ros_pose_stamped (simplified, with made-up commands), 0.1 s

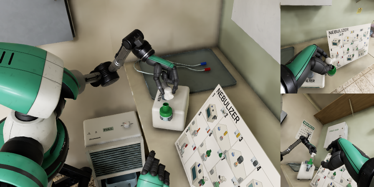R 442 -128 224, 7 96 -26, 31 22 92, 29, tips 15 17 124, 15 77 125, 6 44 74, -10 40 66, -21 39 60. L 498 184 223, 8 -62 -78, -99 -12 -1, 12, tips 15 -29 124, 15 -66 125, 6 -45 63, -10 -43 55, -22 -42 51. Base. Camera 487 -606 867, -9 77 -64, 100 6 -7
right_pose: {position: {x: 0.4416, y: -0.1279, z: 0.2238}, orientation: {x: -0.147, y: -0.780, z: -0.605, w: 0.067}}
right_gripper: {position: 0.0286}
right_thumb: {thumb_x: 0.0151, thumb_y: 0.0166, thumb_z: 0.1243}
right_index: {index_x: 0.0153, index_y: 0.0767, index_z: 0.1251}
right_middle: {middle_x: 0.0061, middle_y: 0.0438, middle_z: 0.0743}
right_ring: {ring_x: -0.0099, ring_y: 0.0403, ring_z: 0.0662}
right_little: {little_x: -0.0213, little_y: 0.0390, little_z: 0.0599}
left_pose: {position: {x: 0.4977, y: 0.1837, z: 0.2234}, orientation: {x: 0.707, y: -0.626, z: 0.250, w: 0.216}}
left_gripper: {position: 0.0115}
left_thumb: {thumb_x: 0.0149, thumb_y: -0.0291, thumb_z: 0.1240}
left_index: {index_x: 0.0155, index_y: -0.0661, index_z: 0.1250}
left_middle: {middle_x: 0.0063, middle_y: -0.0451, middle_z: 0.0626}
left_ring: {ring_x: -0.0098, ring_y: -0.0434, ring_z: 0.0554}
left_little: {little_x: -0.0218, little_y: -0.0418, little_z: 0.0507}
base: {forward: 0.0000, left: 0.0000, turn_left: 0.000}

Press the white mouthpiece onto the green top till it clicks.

right_pose: {position: {x: 0.4435, y: -0.1276, z: 0.2229}, orientation: {x: -0.147, y: -0.780, z: -0.605, w: 0.067}}
right_thumb: {thumb_x: 0.0152, thumb_y: 0.0165, thumb_z: 0.1243}
right_index: {index_x: 0.0153, index_y: 0.0763, index_z: 0.1252}
right_middle: {middle_x: 0.0061, middle_y: 0.0438, middle_z: 0.0749}
right_ring: {ring_x: -0.0100, ring_y: 0.0410, ring_z: 0.0659}
right_little: {little_x: -0.0210, little_y: 0.0387, little_z: 0.0603}
left_pose: {position: {x: 0.4996, y: 0.1840, z: 0.2222}, orientation: {x: 0.707, y: -0.625, z: 0.250, w: 0.216}}
left_gripper: {position: 0.0000}
left_thumb: {thumb_x: 0.0163, thumb_y: -0.0481, thumb_z: 0.1180}
left_index: {index_x: 0.0182, index_y: -0.0470, index_z: 0.1190}
left_ring: {ring_x: -0.0099, ring_y: -0.0437, ring_z: 0.0552}
left_little: {little_x: -0.0215, little_y: -0.0418, little_z: 0.0507}
